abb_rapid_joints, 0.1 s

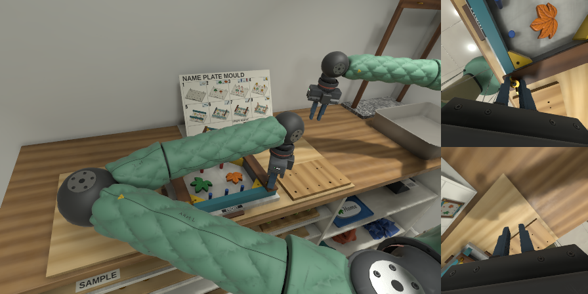R joints 112 43 -98 113 -73 90 -82, 683 -126 181, 0 0 -100, -47 -88 0, 19. L joints 91 55 -81 141 98 -96 -38, 483 169 89, 0 0 -100, 82 -58 0, 18. Torso joints 483. Camera 26 570 647, 73 -33 -60, -35 -93 9
T_ROB_R: MoveAbsJ [111.6,42.7,-98.0,113.2,-73.2,89.7,-82.4], vmax, fine, tool0;
T_ROB_R: g_MoveTo 19.3;
T_ROB_L: MoveAbsJ [91.1,54.6,-80.6,141.2,98.1,-95.9,-38.3], vmax, fine, tool0;
T_ROB_L: g_MoveTo 18.2;
Set_torso [482.7];

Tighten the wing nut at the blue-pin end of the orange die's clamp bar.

T_ROB_L: MoveAbsJ [91.0,54.5,-80.6,141.1,98.1,-95.9,-38.8], vmax, fine, tool0;
T_ROB_L: g_MoveTo 31.2;
